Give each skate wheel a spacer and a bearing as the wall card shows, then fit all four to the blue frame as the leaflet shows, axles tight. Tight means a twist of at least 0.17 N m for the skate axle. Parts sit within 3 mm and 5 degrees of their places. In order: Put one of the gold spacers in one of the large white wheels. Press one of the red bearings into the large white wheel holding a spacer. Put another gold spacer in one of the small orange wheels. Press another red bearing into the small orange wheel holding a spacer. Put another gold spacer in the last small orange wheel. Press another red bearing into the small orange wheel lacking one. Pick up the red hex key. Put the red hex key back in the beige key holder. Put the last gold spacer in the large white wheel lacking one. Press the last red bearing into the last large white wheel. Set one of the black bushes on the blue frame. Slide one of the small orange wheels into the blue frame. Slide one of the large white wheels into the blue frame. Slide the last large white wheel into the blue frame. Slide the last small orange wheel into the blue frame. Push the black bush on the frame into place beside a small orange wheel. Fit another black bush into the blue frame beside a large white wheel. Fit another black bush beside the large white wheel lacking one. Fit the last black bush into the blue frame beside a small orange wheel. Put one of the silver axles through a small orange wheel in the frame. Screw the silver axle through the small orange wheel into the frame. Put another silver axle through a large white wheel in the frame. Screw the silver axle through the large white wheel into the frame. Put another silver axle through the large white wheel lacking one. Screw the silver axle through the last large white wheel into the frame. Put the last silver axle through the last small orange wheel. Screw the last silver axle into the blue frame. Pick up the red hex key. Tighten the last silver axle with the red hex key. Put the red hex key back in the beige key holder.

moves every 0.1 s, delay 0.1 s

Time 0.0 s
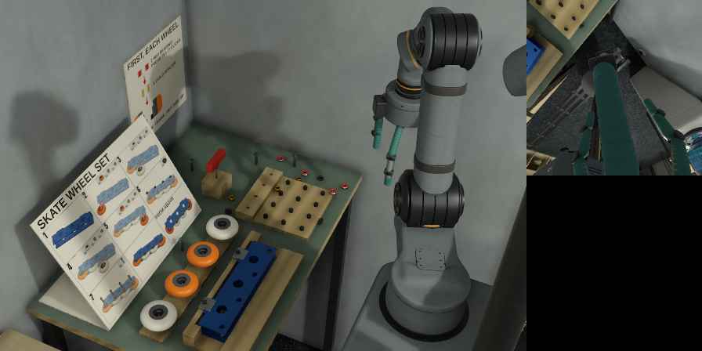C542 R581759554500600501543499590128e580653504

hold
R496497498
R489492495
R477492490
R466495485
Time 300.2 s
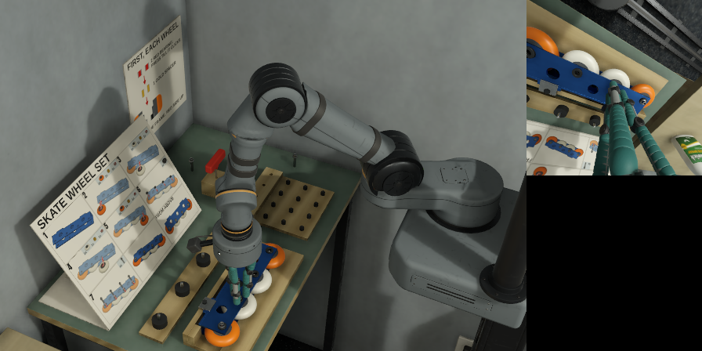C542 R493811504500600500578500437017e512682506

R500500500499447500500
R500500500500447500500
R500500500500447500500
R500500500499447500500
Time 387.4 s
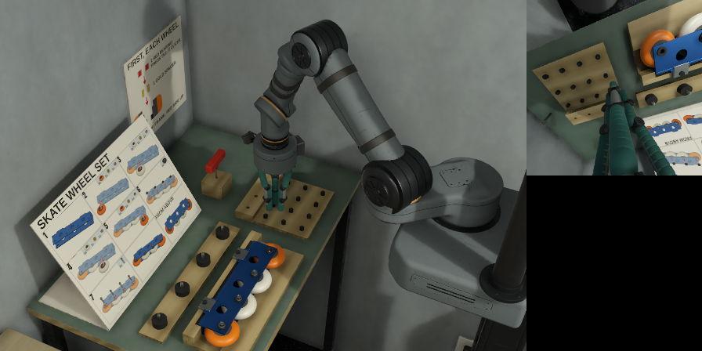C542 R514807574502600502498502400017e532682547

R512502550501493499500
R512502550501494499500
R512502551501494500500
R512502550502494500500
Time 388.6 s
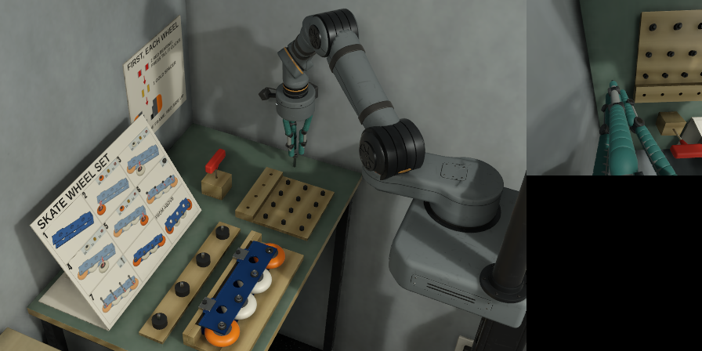C542 R528811630504600507528506404017e543697586

hold
hold
R499503500
R499507501500501500500
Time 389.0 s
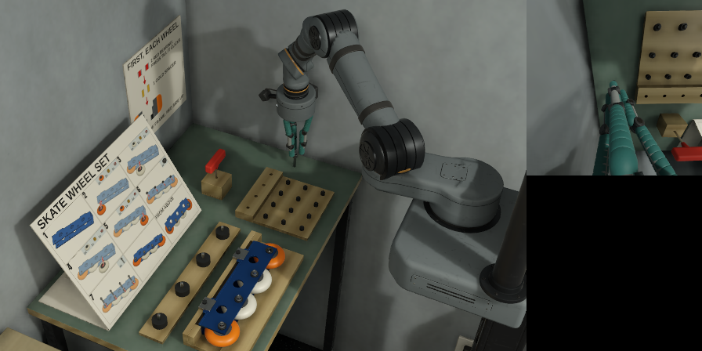C542 R528812631504600508529506404017e543697586

R500508501500502500500
R500507501
R500504500501502500500
R500502500
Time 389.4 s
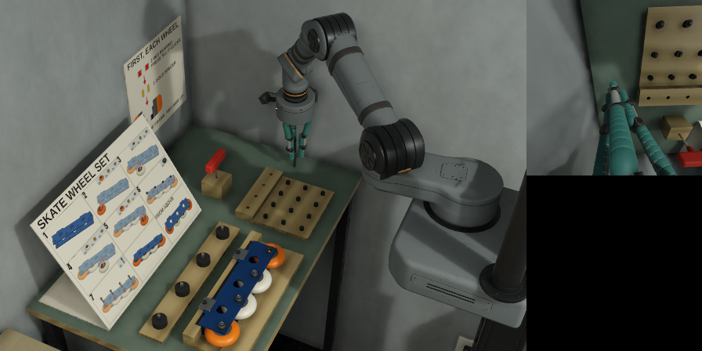C542 R528815631504600507526506404017e542700587

hold
hold
R500500500500500500483
hold
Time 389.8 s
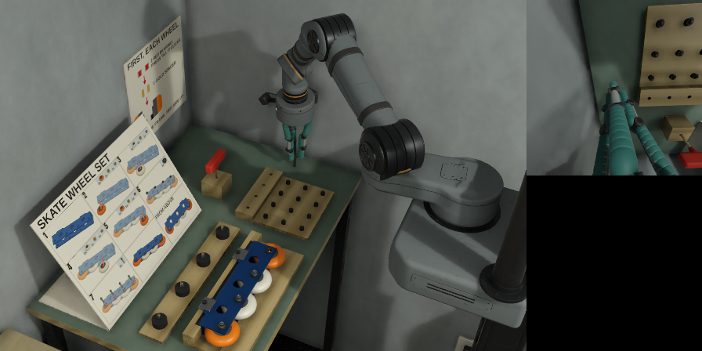C542 R528815631504600508526507404017e542700587

hold
hold
hold
hold
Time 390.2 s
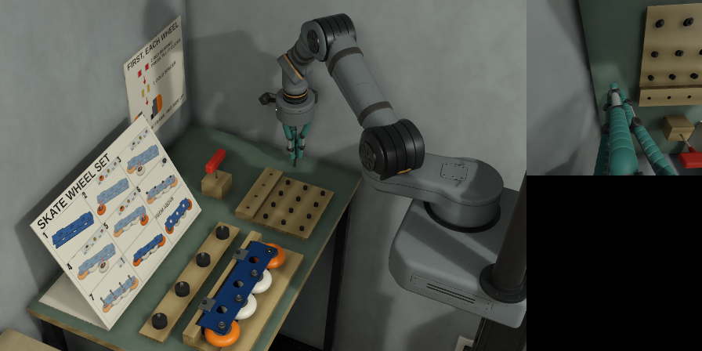C542 R528815631504600508526507404009e542700587

R500499500
R500491499499498500500
R499484496499495500500
R497482485499490500500
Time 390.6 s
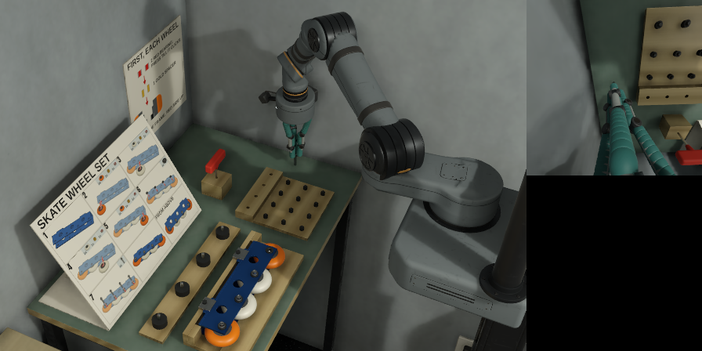C542 R528813631504600508528506404007e542699587

R495486472499485499500
R492490464498483499500
R492493461498483499500
R492494460498482499500
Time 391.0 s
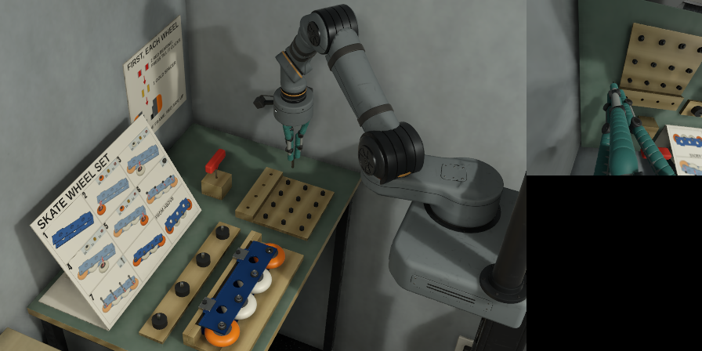C542 R526807619503600507548505412007e541691579

R493494460498482499500
R492494460498483499500
R492494460498483499500
R492494460498483499500
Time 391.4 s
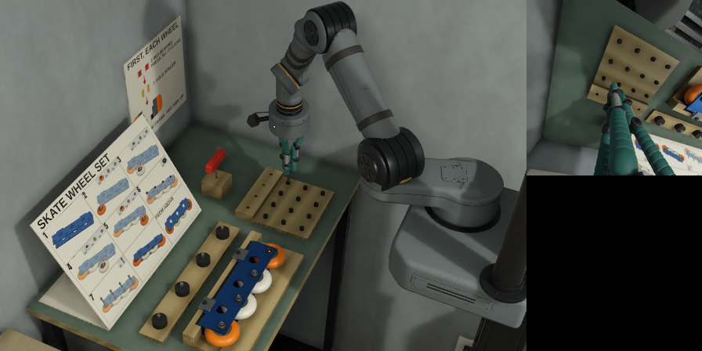C542 R522804601502600506569503428007e539684569

R493494461498483499500
R493495461498483499500
R492495461498483499500
R492494461498483499500
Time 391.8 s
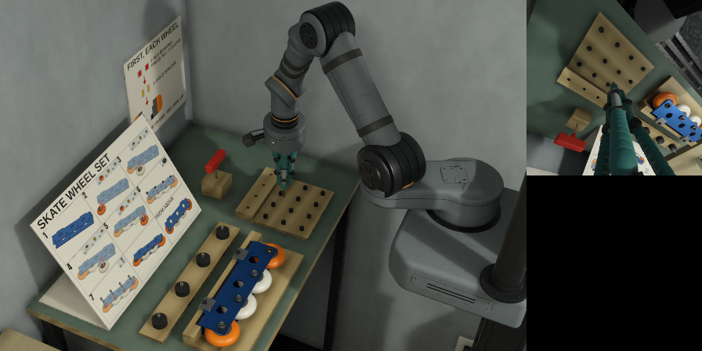C542 R519802584502600505586501448007e536678558

R492494460498482500500
R492495461498483500500
R492495461498483500500
R493494461498483499500
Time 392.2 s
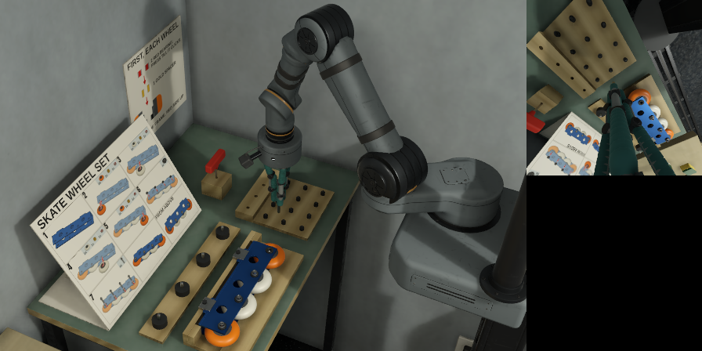C542 R515800567501600503596500472007e534674546

R493494461498483500500
R492496462498483500500
R492498464498482500500
R494501469499482500500
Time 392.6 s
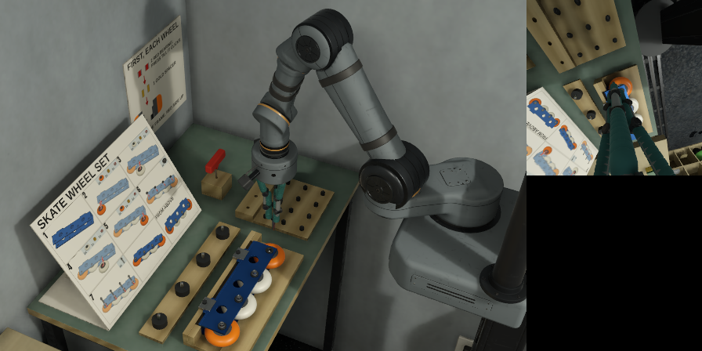C542 R512797550501600502600499498007e532671535

R495505475499483500500
R497509484498485500500
R498510492498487501500
R499507498499492501500
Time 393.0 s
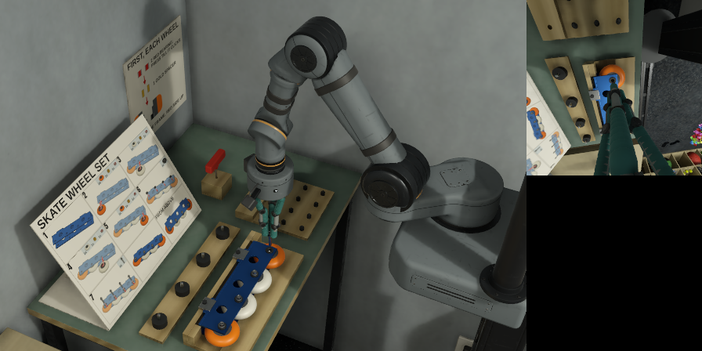C542 R510800541501600500597499523007e529671529

hold
hold
hold
R500502501
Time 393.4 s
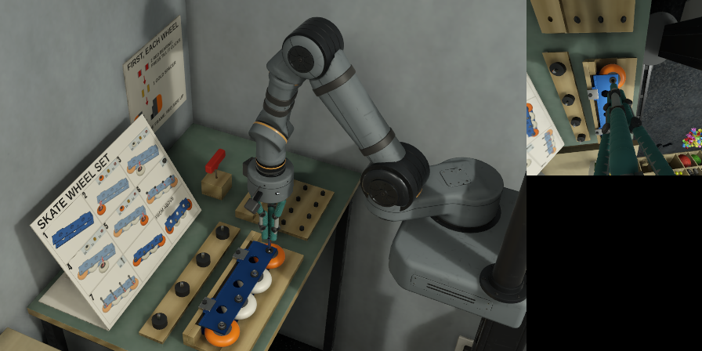C542 R510801540500600500596500528007e528672530

R500504502
R500504501
R500503500
R500504500
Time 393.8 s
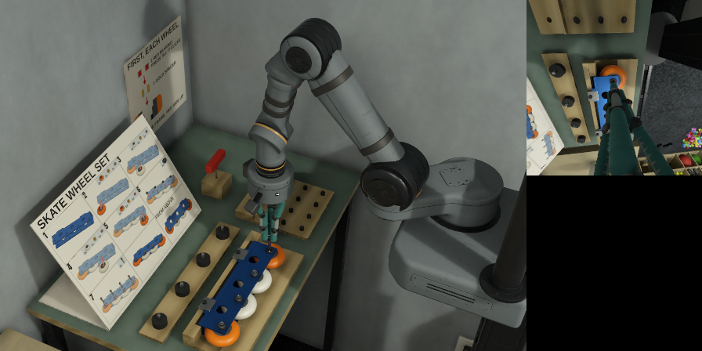C542 R510803541500600500596500528007e527673531

R500504500
R500504500
R500505500
R500505500
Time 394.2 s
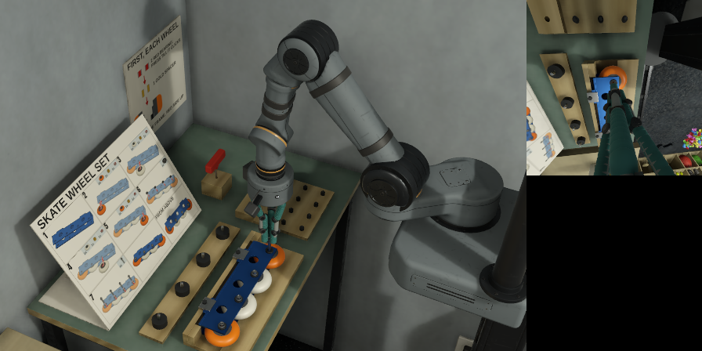C542 R510804541500600500596500528007e526674531

R500504500
R500504500
R500504500
R500503500
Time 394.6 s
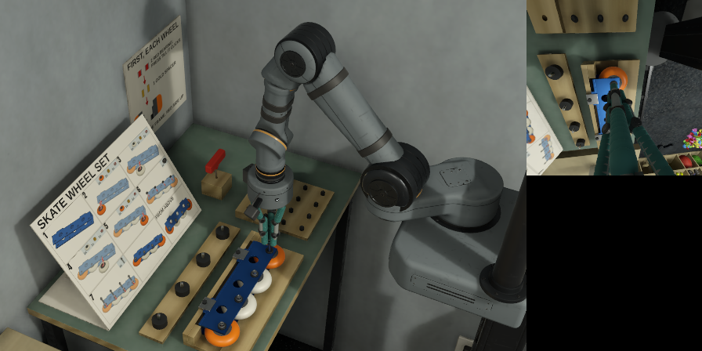C542 R510806541500600500596500528007e524676532

hold
hold
hold
R500503500
R500507500
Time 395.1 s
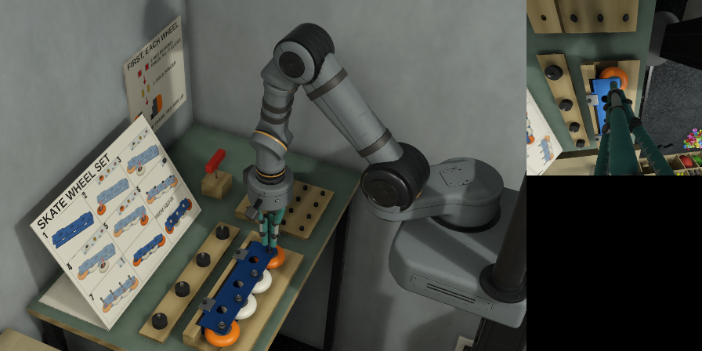C542 R510807541500600500596500528007e524677532

R500508500
R500507499
R500506500e499506499
R500505500
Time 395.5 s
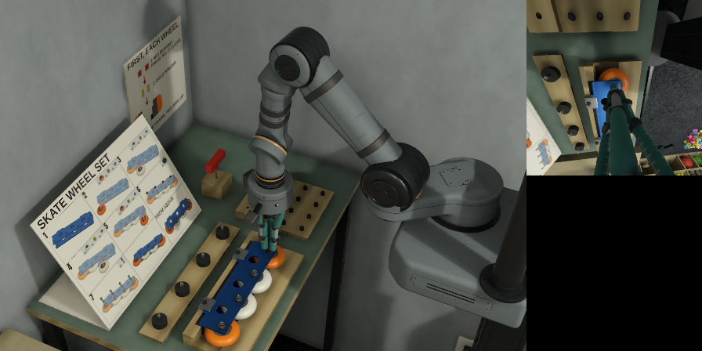C542 R510810541500600500596500527007e522679533

hold
R500501499500503500500
R500501499500520500500
R500501499500539500500
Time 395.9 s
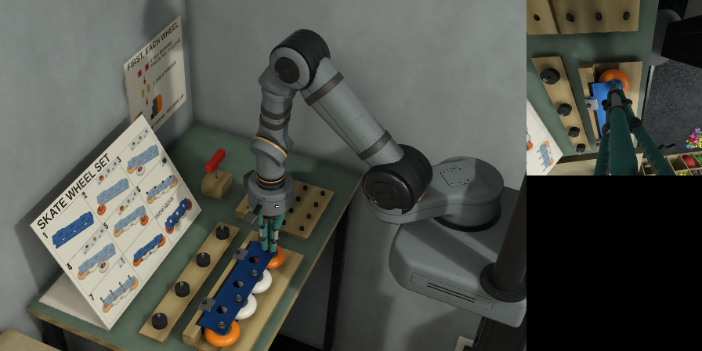C542 R510811541500600500597500522007e522680533

R500501499500547500500
R500501499500549500500
R500501499500549499500
R500501499500549499500
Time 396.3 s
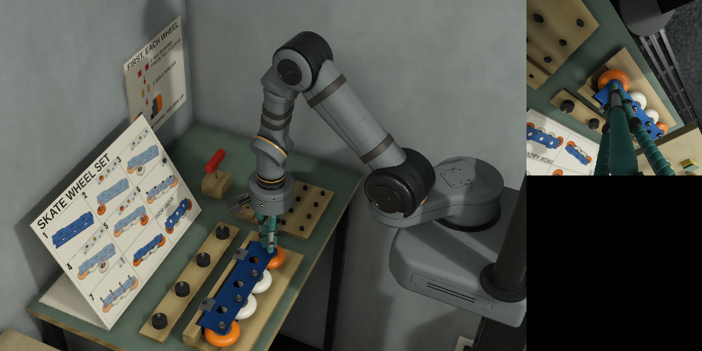C542 R510811541500600500589500455007e524681532

R500501499500549500500e507503494
R500501499501550500500
R500501499501550500500
R500502499500550500500
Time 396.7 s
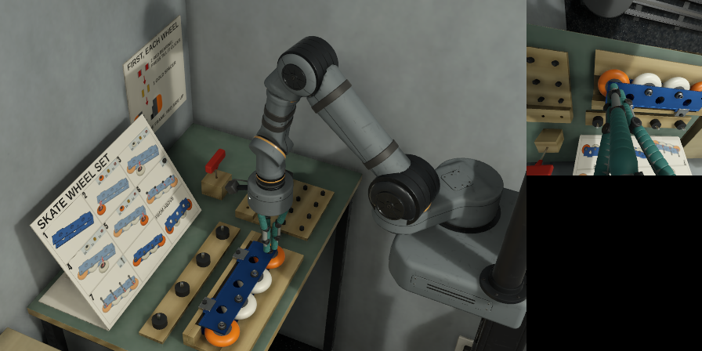C542 R510811541500600500536500407007e526682530

R500502499500549500500
R500502499500546499500
R500502499500529500500
hold
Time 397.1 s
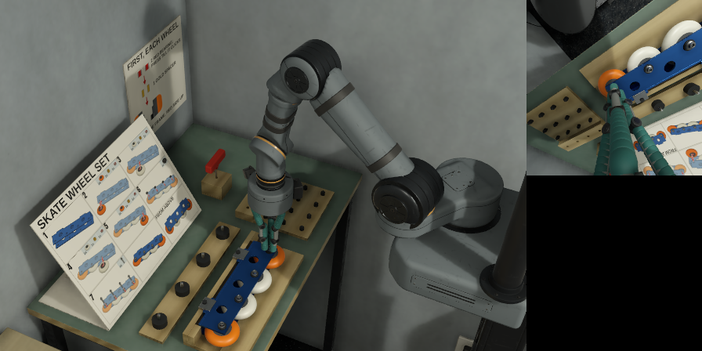C542 R510811541500600500475500403007e527682528

R500501499499502500500
hold
hold
R500501499500499500510
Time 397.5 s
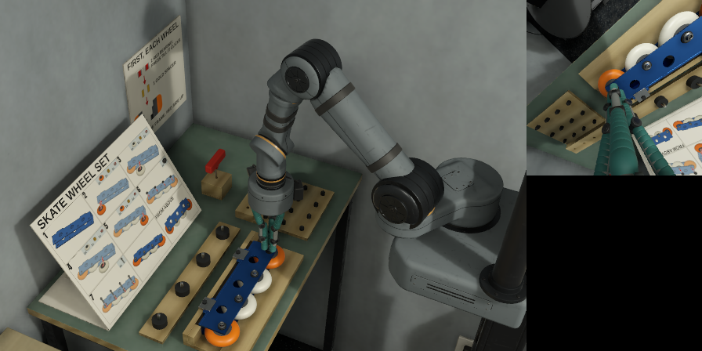C542 R510811541500600499465499406007e527682528

R500501499500495500500
R500501499500477499500
R500502499500459500500
R500502500500449500500
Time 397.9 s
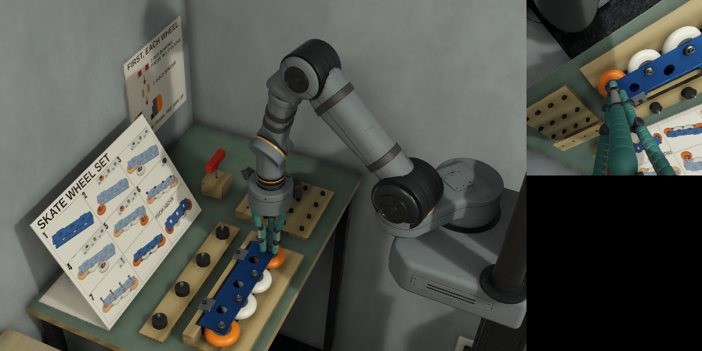C542 R510811541500600500488500401017e527682528

R499501500500446500500
R499500500499446500500
R500500500499446500500
R500500501500446500500
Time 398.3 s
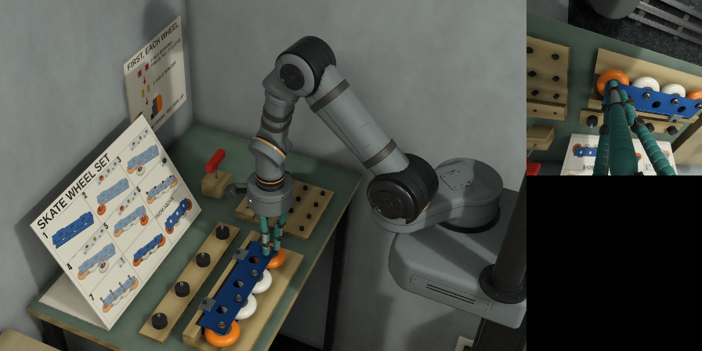C542 R510811541501600500562500422017e525682530

R500500500500446501500
R500500500499447500500
R500500500499447500500
R500500500499447500500
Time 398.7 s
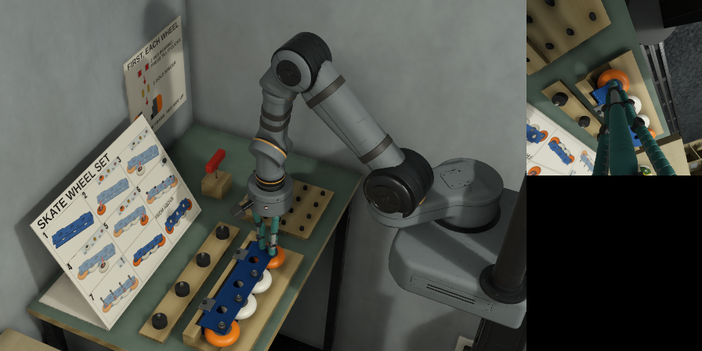C542 R510811541500600500600500491017e523681532

R500500500500447500500
R501500500500447500500
R500500500499446500500e496500504
R500500500499447500500
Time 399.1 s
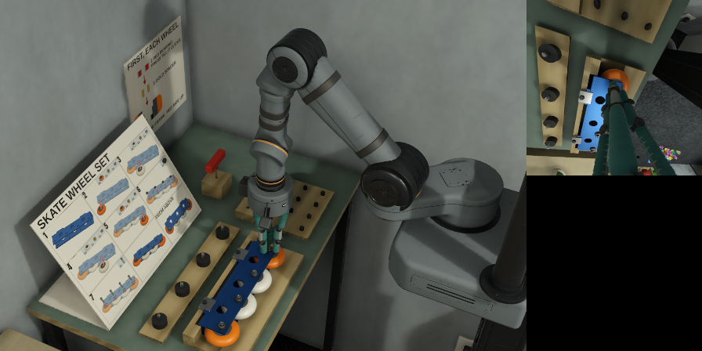C542 R510811541500600501575499566017e521680534

R500500500499447500500e500500500
R500500500500446500500
R500500499500447500500e500499499
R500500500499447500500e501499500
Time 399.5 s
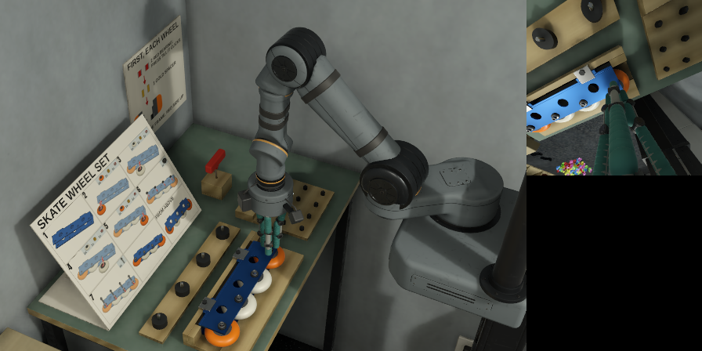C542 R510811541500600501505499600017e521680534

R500500501499446500500e502501499
R500500500500446500500e502499497
R500500499500447500500e500500498
R500500499499446500500e500500500
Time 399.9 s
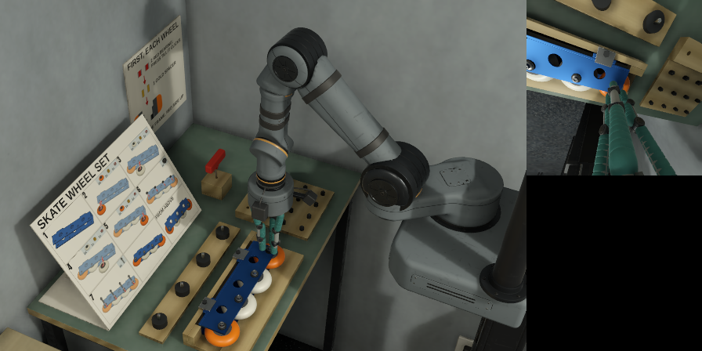C542 R510811541500600500440500580017e521680534

R499499501499446500500
R500500501500447500500
R501500500500447500500
R500500500499446500500e500499500
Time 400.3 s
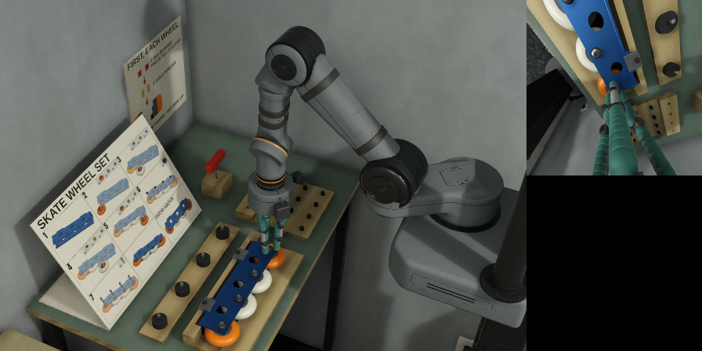C542 R510811541500600500400500501017e520680535

R500500500499450500496
R500500499500467501500
R500500500500489501483
R500500500500519500500
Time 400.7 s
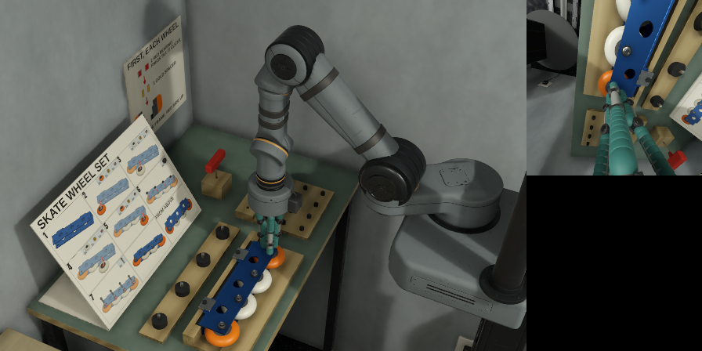C542 R510811541500600500416500445012e520679535

R500500500500542500500e504501495
R500500499500552500500
R500500499500554500500
R500500499500555499500e503500495
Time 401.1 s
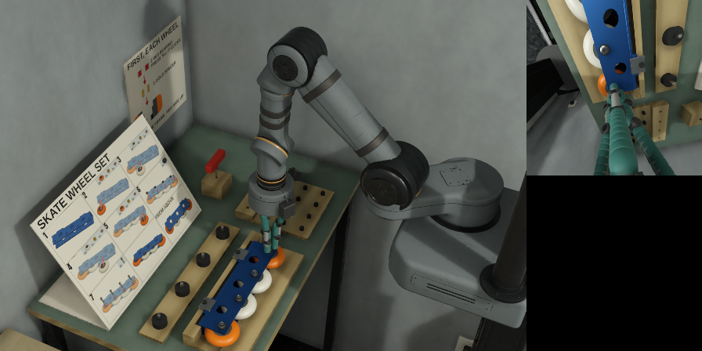C542 R510811541499600500400499502008e521680535

R500500499500555499500
R500500499500554500500
R500500499500554501500
R500500499500554500500e505501494
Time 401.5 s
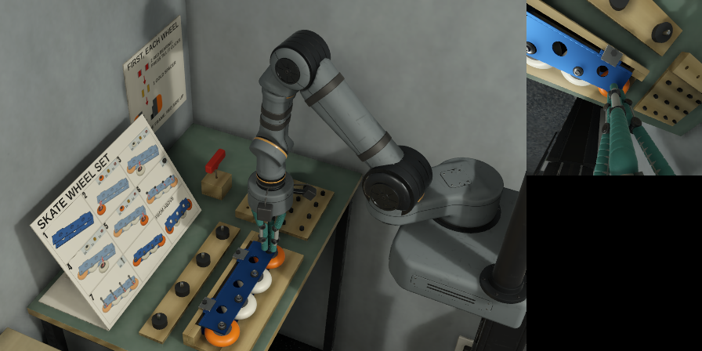C542 R510811541500600500433499574007e522680533

R500500499500554500500
R500500499500554500500
R500500499500554500500
R500500499500554500500
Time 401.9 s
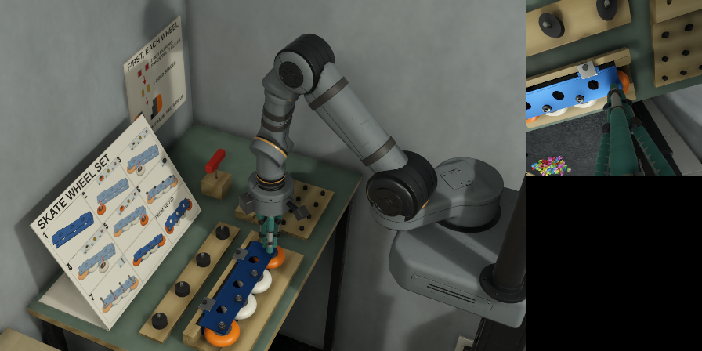C542 R510811541500600500508500600007e524681531

R500500499500554500500
R500500499500554500500
R500500499500554500500e507502493
R500500499500553500500
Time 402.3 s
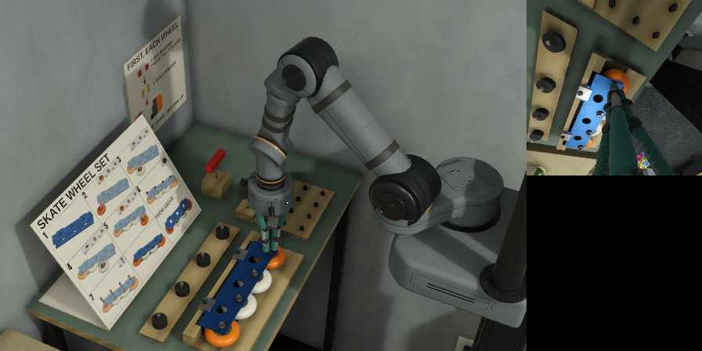C542 R510811541500600500578500563007e526682529

R500500499500553500500
R500500499500554500500
R500500499500554500500
R500500499500554499500
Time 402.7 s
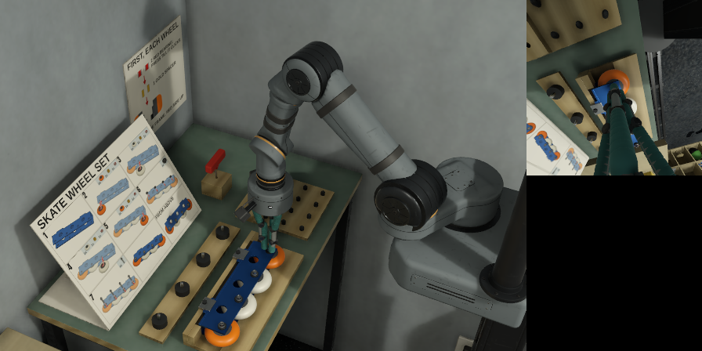C542 R510811541500600500599500487007e528683527

R500500499500553499500
R500500499501554500500
R500500499501554500500
R500500499500553500500
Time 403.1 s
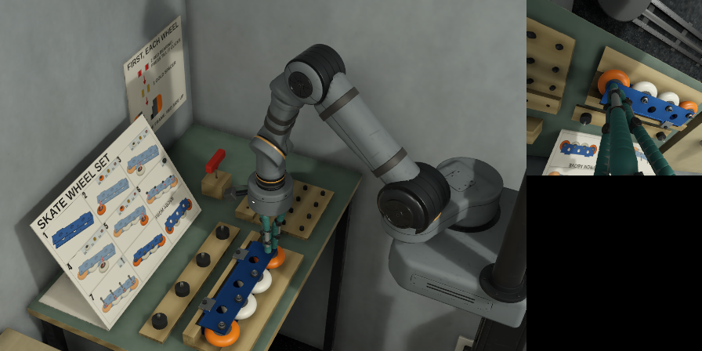C542 R510811541500600500559500420007e529684526

R500500499500554500500e505504495
R500500499500554499500
R500500499500550500500
R500500499500531500500
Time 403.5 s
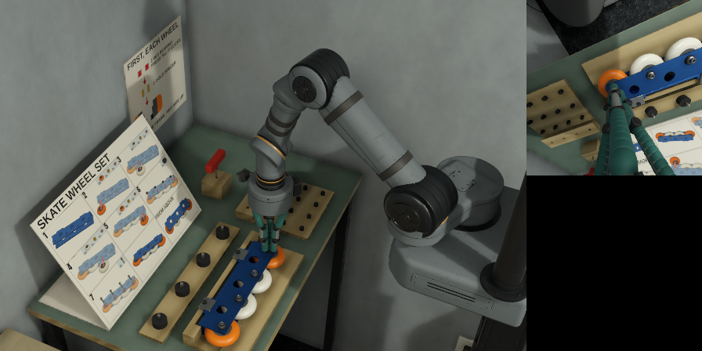C542 R510811541500600500483500401007e531685525

R500500499500511500500
hold
hold
R500500499500499500510
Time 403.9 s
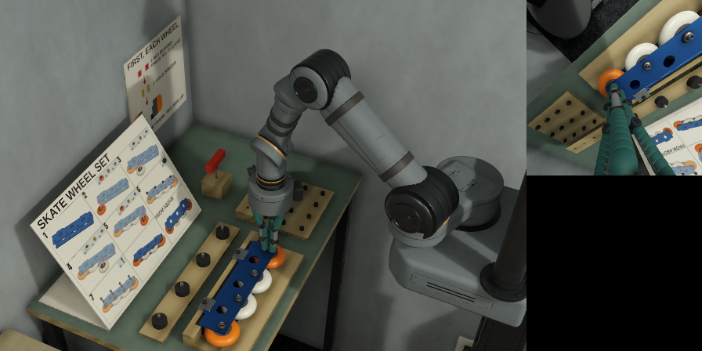C542 R510811541500600500465500406007e531685524

R500500499500495500500
R500500499500477500500
R500501500500458500500
R499501501499449500500
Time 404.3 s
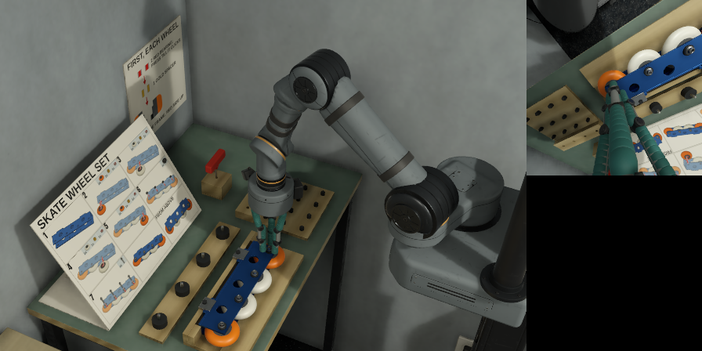C542 R510811540500600500488500401017e531685524

R500500501499448500500
R500500500500447500500
R500500500500446500500
R500500500500447500500
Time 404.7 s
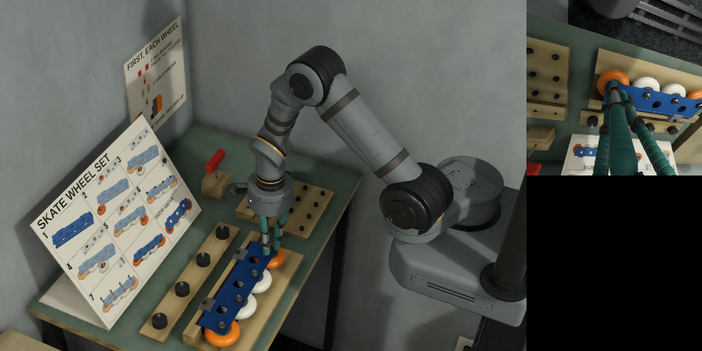C542 R510812541501600500562500422017e529684526

R500500500499447501500
R500500500499447500500e499499502
R500500501500447500500
R500499500500447500500
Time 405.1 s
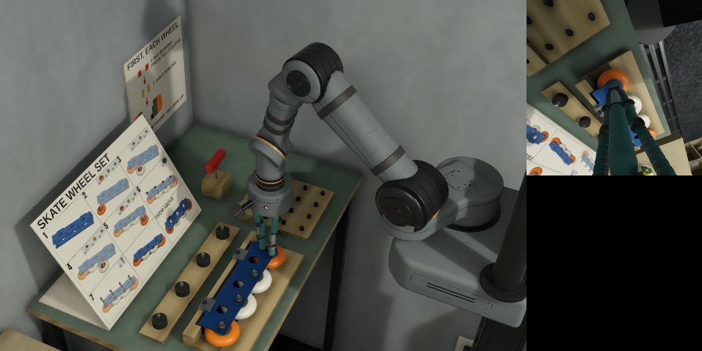C542 R510812541500600500600500490017e528683527

R500499500499447500500
R500501500499447500500
R500501500499447500500
R500500500500447500500
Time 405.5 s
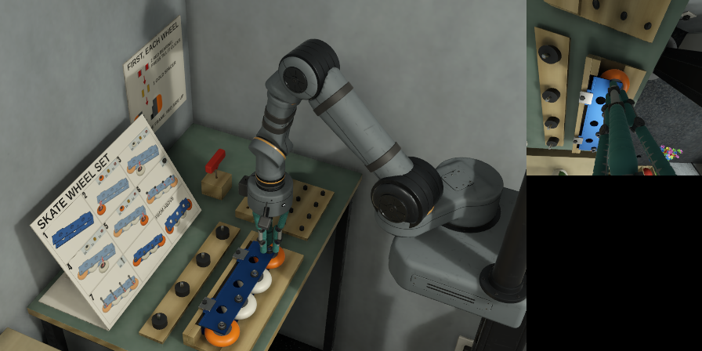C542 R510812541500600500576500564017e527682528

R500500500500447500500
R500500500499447500500e498498504
R500500500499447500500
R500500500499447500500
